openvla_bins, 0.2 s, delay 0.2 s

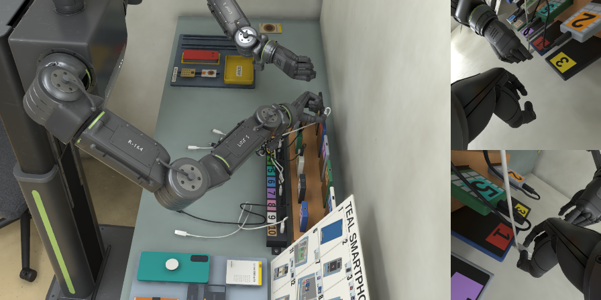R 265 -94 1404, 97 18 14, 4 -72 69, 1, tips 14 29 90, 17 47 93, 6 38 53, -9 36 47, -19 35 43. L 244 -219 1455, 98 1 19, -12 -70 70, 6, tips 14 -26 90, 15 -53 92, 5 -37 62, -9 -34 55, -18 -32 50. Base. Camera 1109, 0 -71 -71

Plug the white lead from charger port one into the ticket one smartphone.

128 130 128 130 131 131 2 128 128 128 129 128 128 128 129 127 128 128 127 128 128 128 128 128 128 128 128 128 19 128 128 128 128 128 128 128 128 128 128 128 128 128 128 128 128 128 128
